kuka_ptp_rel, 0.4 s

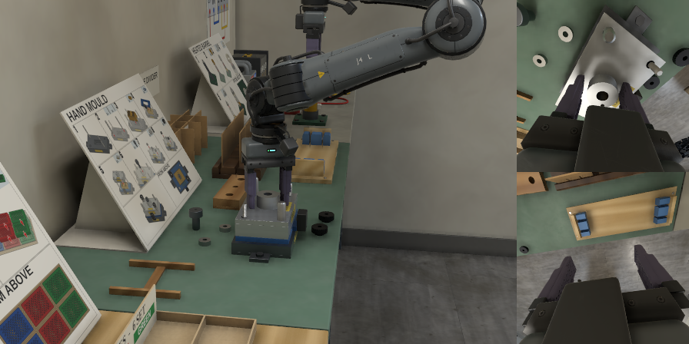R joints -30 7 -12 133 1 -103 12, 250 -200 283, 0 0 -100, 0 -100 0, 94. L joints -14 16 -6 90 -40 -69 -20, 302 262 80, 0 0 -100, -93 -37 0, 57. Torso joints 727. Base. Camera 148 1473 536, 13 -94 -31, -99 -14 1

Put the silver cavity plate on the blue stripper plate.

L: PTP_REL {A1 -0.70, A2 -1.51, A3 2.55, A4 2.62, A5 -3.08, A6 -2.54, A7 0.74}
